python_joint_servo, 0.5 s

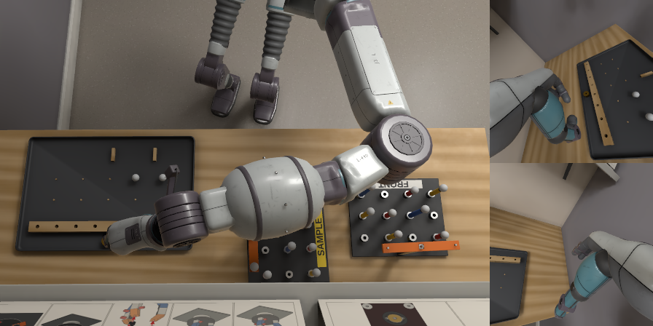R joints 118 64 -42 100 -113 103 -146, 734 -474 316, 0 0 -100, 98 -20 0, 119, tips 21 -14 152, 30 130 154, 6 130 155. L joints 131 34 -82 90 96 -65 -1, 815 -6 153, -1 1 -100, -52 85 2, 19, tips 24 -30 134, 25 -85 135, 9 -54 93. Torso joints 290. Camera 854 236 1154, -26 -7 -96, -29 96 0
right.servo_j([2.065, 1.124, -0.732, 1.738, -1.968, 1.791, -2.545])
right.gripper.move(0.119)
right.move_thumb(0.021, -0.014, 0.152)
right.move_index(0.030, 0.130, 0.154)
right.move_middle(0.006, 0.130, 0.155)
left.servo_j([2.289, 0.588, -1.437, 1.579, 1.667, -1.127, -0.017])
left.gripper.move(0.019)
left.move_thumb(0.024, -0.030, 0.134)
left.move_index(0.025, -0.085, 0.135)
left.move_middle(0.009, -0.054, 0.093)
torso.move(0.290)

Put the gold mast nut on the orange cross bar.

right.servo_j([2.063, 1.125, -0.732, 1.739, -1.967, 1.789, -2.544])
left.servo_j([2.211, 0.370, -1.439, 1.371, 1.689, -1.085, -0.216])
left.move_thumb(0.024, -0.031, 0.134)
torso.move(0.291)
